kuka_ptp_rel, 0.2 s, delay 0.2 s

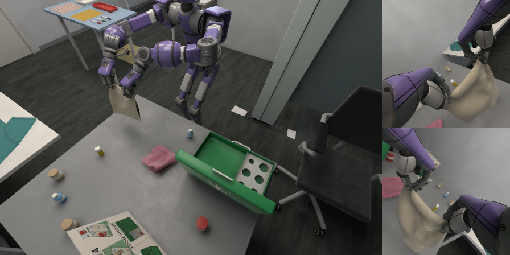R joints 99 27 -67 83 52 -66 29, 654 -50 1024, 12 1 -99, 91 41 11, 0, tips 14 41 126, 23 56 126, 6 54 126, -10 43 56. L joints 121 35 -100 93 56 -58 61, 634 92 1023, 12 1 -99, -98 16 -12, 0, tips 16 -44 123, 24 -57 124, 6 -55 125, -10 -43 56. Torso joints 446. Base. Camera 960 783 1648, -47 -39 -79, -65 76 1

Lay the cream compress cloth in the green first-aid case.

R: PTP_REL {A1 0.03, A2 -0.06, A3 -0.02, A4 0.02, A5 -0.05, A6 -0.06, A7 0.07}
L: PTP_REL {A1 0.00, A2 0.11, A3 0.00, A4 0.08, A5 0.00, A6 0.03, A7 -0.01}
SET_base({forward -2.5, left 17.0, turn_left 0.47})
